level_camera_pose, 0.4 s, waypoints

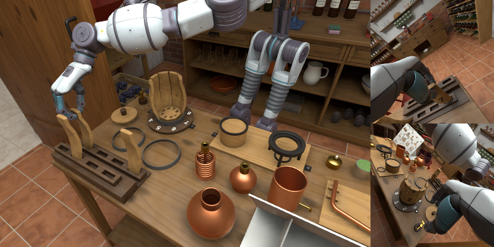R -210 386 978, 0 100 0, -4 0 -100, 60, tips 21 18 153, 29 98 154, 6 98 155. L -414 463 654, -4 100 -8, 54 9 84, 13, tips 22 -43 152, 30 -76 154, 6 -77 154. Base. Camera 654, -4 64 77, 100 6 0
R447597494500600500496500400060t500500500i500500500m500500500 L397616414496600492554509584013t500500500i500500500m500500500 B500500500

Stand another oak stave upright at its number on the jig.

R448597494500600500497500400060i500499500m500499500 L396616414495600493554508584015t500505502i500498501m500507501
